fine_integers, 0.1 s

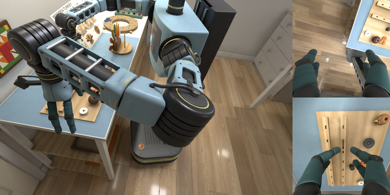R 517 -125 897, 0 0 -100, -97 26 0, 23, tips 19 -10 131, 19 29 131, -19 38 131, -19 -38 131. L 420 344 1073, 0 0 -100, 0 -100 0, 112, tips 19 66 131, 19 -66 131, -19 -66 131, -19 66 131. Base. Camera 258 643 1468, -13 -64 -75, -99 11 8
51695,-12476,89738,-19128,24857,-9,2286,1854,-1000,13106,1857,2906,13050,-1857,3802,13133,-1857,-3802,13134,42029,34403,107267,31401,-3,-30,11170,1857,6609,13105,1857,-6611,13103,-1857,-6611,13103,-1857,6612,13102,0,0,0

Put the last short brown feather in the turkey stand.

51609,-12454,88786,-19129,24862,-11,2307,1854,-1013,13109,1857,2939,13055,-1857,3813,13137,-1857,-3811,13139,42020,34419,107268,31409,-3,-33,11170,1857,6609,13105,1857,-6611,13103,-1857,-6611,13103,-1857,6612,13102,0,-4,4
